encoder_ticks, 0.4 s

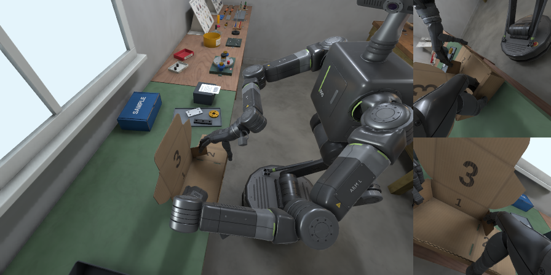R joints 73 -6 -86 85 27 -91 101, 478 159 863, 10 17 -98, 98 -18 7, 96, tips 15 -17 121, 21 111 121, 5 110 123, -13 112 119, -28 109 99. L joints 55 44 -29 60 83 -98 -110, 533 389 843, 27 5 -96, 29 95 13, 10, tips 20 -50 120, 20 -77 125, 3 -73 126, -10 -40 65, -21 -39 60. Torso joints 263. Base. Camera 457 626 1489, 8 -66 -74, -99 -12 0
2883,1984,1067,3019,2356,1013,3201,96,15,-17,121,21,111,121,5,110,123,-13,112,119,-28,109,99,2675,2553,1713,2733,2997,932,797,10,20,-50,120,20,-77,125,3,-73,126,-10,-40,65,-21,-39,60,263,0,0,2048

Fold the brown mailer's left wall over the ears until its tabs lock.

2882,1983,1069,3015,2358,1013,3202,96,15,-18,121,21,111,121,-2,115,121,-7,104,122,-28,110,99,2684,2551,1706,2719,2984,926,800,0,19,-78,101,20,-60,122,4,-60,122,-10,-41,72,-21,-39,60,263,0,0,2048
